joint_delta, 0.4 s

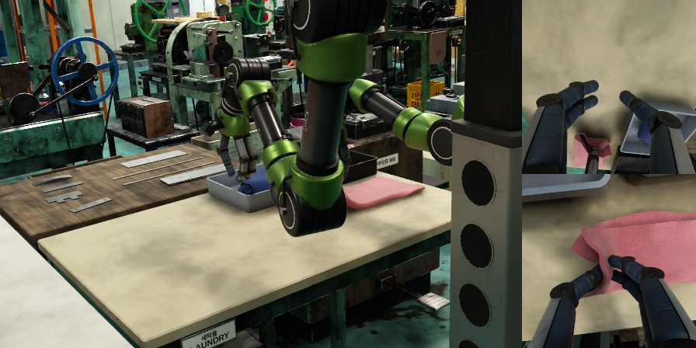R joints -12 27 83 39 -105 104, 599 -53 71, 1 -5 -100, 18 -98 5, 1, tips 0 -11 147, 12 7 147, -12 7 147. L joints -2 13 119 -11 -93 -167, 551 221 152, 0 0 -100, 97 26 0, 28, tips 0 23 145, 12 -22 147, -12 -22 147. Torso joints 593. Base. Camera -782 717 581, 88 -37 -29, -40 -91 -7

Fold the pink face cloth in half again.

R529504514527476495499t500522489i500485493m500484492 L500500500500500500501t500500500i500500500m500500500 B500500500
